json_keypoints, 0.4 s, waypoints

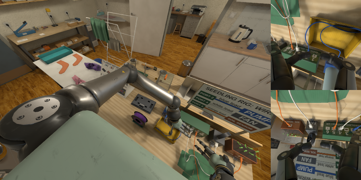R 418 -351 169, 71 -19 -68, 9 98 -19, 21, tips 0 -20 129, 23 101 131, 0 19 131, -23 103 129. L 460 -99 129, 14 -31 -94, 6 95 -31, 23, tips 0 21 129, 23 -102 130, 0 -20 131, -23 -101 130. Base. Camera 119 39 837, 53 34 -78, 53 -85 0
{"right": {"points": [333.3, -327.2, 250.0, 416.5, -370.7, 172.5, 420.2, -330.5, 164.8], "thumb": [0.0, -20.0, 129.0], "index": [23.0, 100.5, 131.1], "middle": [0.0, 18.7, 131.0], "ring": [-23.0, 102.5, 129.0]}, "left": {"points": [442.8, -61.5, 241.1, 461.4, -78.9, 121.9, 458.9, -119.7, 135.2], "thumb": [0.0, 20.7, 129.0], "index": [23.0, -101.8, 130.0], "middle": [0.0, -20.0, 130.5], "ring": [-23.0, -101.2, 130.5]}, "base": [0.0, 0.0, 0.000]}

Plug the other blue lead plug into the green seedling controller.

{"right": {"points": [332.9, -326.4, 250.4, 416.1, -370.0, 172.9, 419.8, -329.8, 165.3], "thumb": [0.0, -19.8, 129.1], "index": [23.0, 103.5, 128.1], "middle": [0.0, 18.8, 130.9], "ring": [-23.0, 102.3, 129.3]}, "left": {"points": [368.8, -7.9, 266.3, 420.0, -35.3, 156.4, 413.8, -92.4, 186.9], "thumb": [0.0, 31.7, 130.0], "index": [23.0, -103.4, 129.2], "middle": [0.0, -30.0, 130.5], "ring": [-23.0, -103.2, 129.3]}}
